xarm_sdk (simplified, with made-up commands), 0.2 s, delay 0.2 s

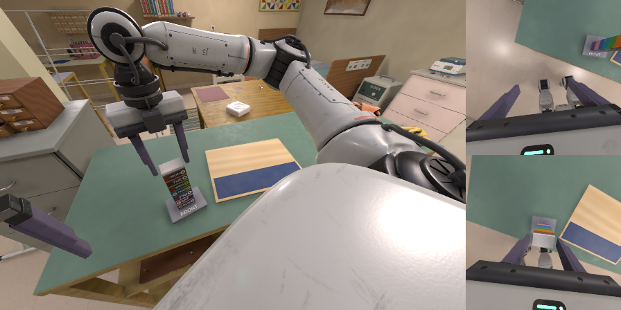R 427 -161 208, 0 0 -100, -27 -96 0, 70. L 350 106 225, 0 0 -100, 0 -100 0, 128. Base. Head -48 43. Camera 125 -62 495, 48 -54 -68, -75 -66 0
right.set_servo_cartesian([427.0, -160.8, 208.1, 179.9, 0.1, -15.6])
right.set_gripper_position(463)
left.set_servo_cartesian([349.8, 106.0, 225.2, 180.0, 0.0, 0.0])
left.set_gripper_position(850)
base.move(0.0, 0.0, 0.0)
head.move(-48.3, 43.2)

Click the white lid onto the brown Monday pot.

right.set_servo_cartesian([425.6, -160.9, 226.6, 179.8, 0.1, -15.6])
left.set_servo_cartesian([350.1, 106.1, 224.7, 180.0, 0.0, 0.0])
